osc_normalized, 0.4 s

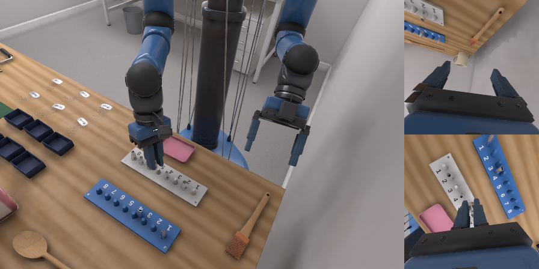R 509 -167 74, 31 11 -94, 69 -71 14, 14. L 533 107 186, 73 -22 -65, 26 97 -4, 94. Base. Camera 870 -71 593, -68 4 -74, -5 99 9

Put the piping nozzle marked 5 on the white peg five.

[-0.060, 0.032, -0.072, 0.000, 0.000, 0.000, 0.76, 0.000, 0.000, 0.000, 0.000, 0.000, 0.000, -1.00, 0.000, 0.000, 0.000]
